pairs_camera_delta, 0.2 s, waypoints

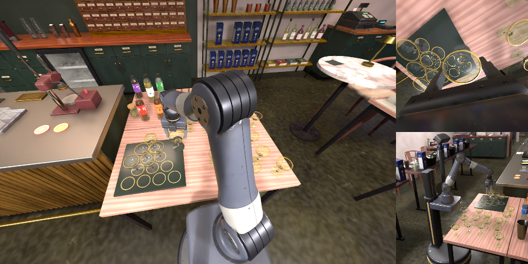R -110 18 707, 0 67 74, 99 7 -7, 82. Base. Head -7 48. Camera 777, 0 -67 -74

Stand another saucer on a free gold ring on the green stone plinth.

position x=-43 y=+18 z=-29 rotation rx=+0.0 ry=-2.0 rz=-1.6 grip=-2 | base forward=+0 left=+0 turn_left=+0.0
